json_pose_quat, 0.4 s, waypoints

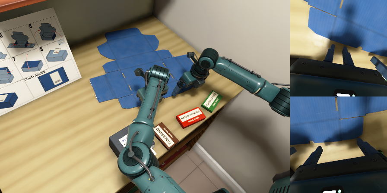R 607 -94 36, 13 8 -99, 10 -99 -7, 110. L 601 92 32, 13 -4 -99, 9 -99 5, 26. Base. Camera 201 405 758, 48 -35 -80, -43 -89 13
{"right": {"position": [0.607, -0.094, 0.036], "rotation": [0.037, -0.996, -0.049, -0.068], "gripper": 0.110}, "left": {"position": [0.601, 0.092, 0.032], "rotation": [0.024, 0.996, 0.047, 0.066], "gripper": 0.026}, "base": [0.000, 0.000, 0.000]}

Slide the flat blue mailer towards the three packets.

{"right": {"position": [0.647, -0.081, 0.029], "rotation": [0.054, -0.994, 0.006, -0.096]}, "left": {"position": [0.650, 0.086, 0.024], "rotation": [0.045, 0.994, -0.006, 0.095]}}
